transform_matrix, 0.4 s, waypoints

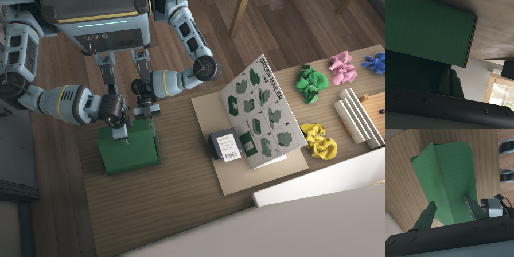R 517 -4 184, 7 0 -100, -100 -2 -7, 64. L 506 100 102, 95 4 -32, -5 100 -2, 2. Base. Camera 875 134 1095, -34 14 -93, 21 98 7
right matrix: 0.021 -0.998 0.065 0.517 -1.000 -0.021 -0.001 -0.004 0.003 -0.065 -0.998 0.184; gripper: 0.064
left matrix: -0.320 -0.050 0.946 0.506 -0.032 0.999 0.042 0.100 -0.947 -0.017 -0.321 0.102; gripper: 0.002
base: 0.000 0.000 0.000

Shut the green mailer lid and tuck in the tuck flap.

right matrix: 0.022 -0.976 0.218 0.525 -1.000 -0.022 0.002 -0.004 0.003 -0.218 -0.976 0.156; gripper: 0.054
left matrix: -0.341 -0.050 0.939 0.506 -0.034 0.999 0.040 0.100 -0.939 -0.018 -0.342 0.102; gripper: 0.000
